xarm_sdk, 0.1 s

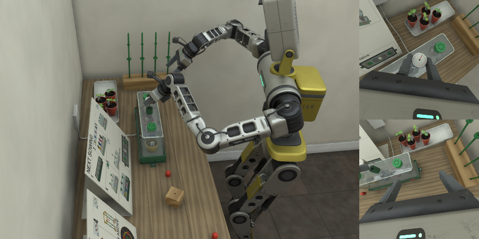R 489 -258 247, 64 6 -77, 10 -100 0, 99. L 568 -53 223, 51 -35 -79, -57 -82 0, 36. Base. Camera 478 1229 1231, -3 -76 -65, -100 -1 5
right.set_servo_cartesian([488.7, -258.5, 247.4, -179.9, -40.0, 5.6])
right.set_gripper_position(769)
left.set_servo_cartesian([568.4, -53.0, 223.0, 179.8, -38.1, -34.5])
left.set_gripper_position(280)
base.move(0.0, 0.0, 0.0)

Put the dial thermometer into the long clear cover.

right.set_servo_cartesian([488.9, -258.3, 247.1, -179.9, -40.0, 5.6])
left.set_servo_cartesian([568.5, -52.1, 204.0, 179.8, -38.1, -34.5])
left.set_gripper_position(203)
